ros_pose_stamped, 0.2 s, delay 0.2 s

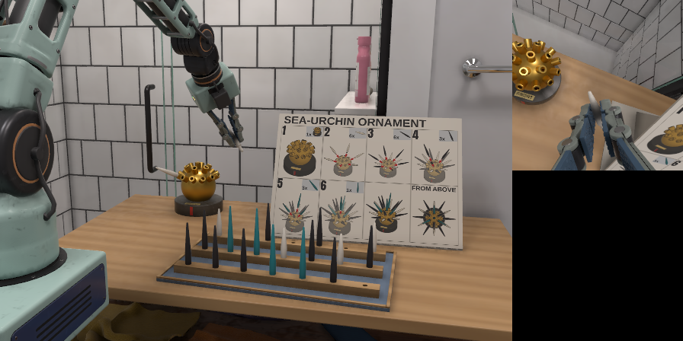R 702 -126 217, 60 -14 -79, 42 -79 46, 11. Base. Camera -542 -450 425, 95 21 -22, 21 -98 0
pose: {position: {x: 0.7017, y: -0.1255, z: 0.2173}, orientation: {x: 0.902, y: 0.282, z: 0.282, w: 0.165}}
gripper: {position: 0.0106}
base: {forward: 0.0000, left: 0.0000, turn_left: 0.000}

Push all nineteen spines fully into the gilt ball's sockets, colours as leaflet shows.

pose: {position: {x: 0.7577, y: -0.0399, z: 0.2128}, orientation: {x: 0.900, y: 0.279, z: 0.234, w: 0.241}}
gripper: {position: 0.0000}
base: {forward: -0.0002, left: 0.0001, turn_left: 0.000}
